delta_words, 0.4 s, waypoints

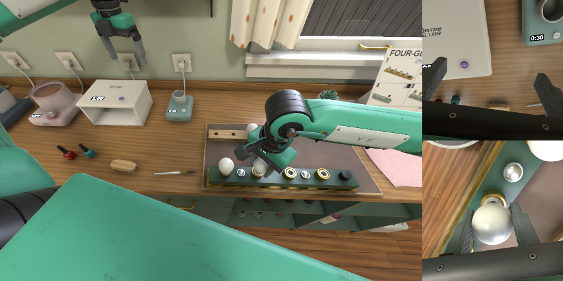R 144 412 220, 1 100 0, -63 1 77, 43. L -281 250 549, 0 100 0, 95 0 -32, 110. Base. Camera 1369, 0 79 61, 100 0 0

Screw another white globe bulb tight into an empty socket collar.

R right 1 down 3 tipaway 1 cw 56 tipleft 1 close 6 L right 0 tipaway 0 B500500500
